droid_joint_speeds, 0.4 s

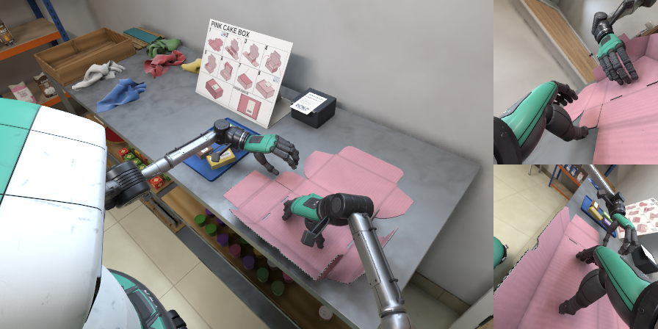R joints 63 30 -65 88 83 -62 -40, 501 2 815, 1 3 -100, 9 100 3, 96, tips 15 -12 122, 21 105 124, 5 107 125, -13 107 122, -28 104 102. L joints 49 30 -28 52 120 -68 -91, 622 166 839, 23 -63 -74, -26 70 -67, 61, tips 15 -9 124, 21 -85 125, 4 -86 125, -12 -86 122, -27 -88 109. Torso joints 229. Base. Camera 136 -258 1510, 45 55 -71, 70 -70 -10

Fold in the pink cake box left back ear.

[-0.02, -0.01, -0.01, -0.03, -0.01, 0.02, -0.02, 0.00, 0.002, 0.009, 0.004, 0.000, 0.000, 0.000, -0.002, 0.000, 0.000, 0.000, 0.000, 0.000, 0.000, 0.000, 0.000, 0.00, -0.01, -0.01, 0.03, -0.01, 0.03, 0.02, 0.33, 0.000, 0.002, 0.000, 0.000, 0.000, 0.000, 0.000, 0.000, 0.000, 0.000, 0.000, 0.000, 0.000, 0.000, 0.000, 0.000, 0.000, 0.000, 0.000]
